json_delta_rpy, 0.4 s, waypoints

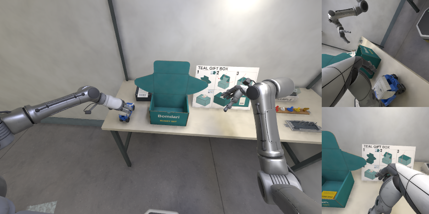R 659 -281 1065, 3 50 -87, 96 -25 -11, 104, tips 9 -10 133, 25 112 135, 7 112 136, -11 113 131. L 674 301 927, 48 -5 -88, 11 99 0, 88, tips 10 1 134, 25 -102 136, 7 -104 135, -11 -44 71. Base. Head 5 46. Camera 136 8 1538, 69 6 -72, 9 -100 0

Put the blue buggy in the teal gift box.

{"right": {"position": {"x": -0.2, "y": 0.1, "z": 0.1}, "rotation": {"roll": -0.3, "pitch": 0.2, "yaw": 0.0}, "thumb": {"thumb_x": -0.1, "thumb_y": -0.3, "thumb_z": 0.7}, "index": {"index_x": 0.1, "index_y": 0.2, "index_z": -0.1}, "middle": {"middle_x": 0.1, "middle_y": 0.2, "middle_z": 0.2}, "ring": {"ring_x": -0.3, "ring_y": -0.3, "ring_z": 0.8}}, "left": {"position": {"x": 10.4, "y": -0.9, "z": -35.1}, "rotation": {"roll": 0.1, "pitch": -0.2, "yaw": 0.1}, "grip": 0.71, "thumb": {"thumb_x": 1.5, "thumb_y": -7.9, "thumb_z": 0.0}, "index": {"index_x": 0.0, "index_y": 6.2, "index_z": 0.0}, "middle": {"middle_x": 0.0, "middle_y": 7.9, "middle_z": 0.0}, "ring": {"ring_x": 0.0, "ring_y": 0.0, "ring_z": 0.1}}, "base": {"forward": -0.1, "left": -0.3, "turn_left": 0.1}}
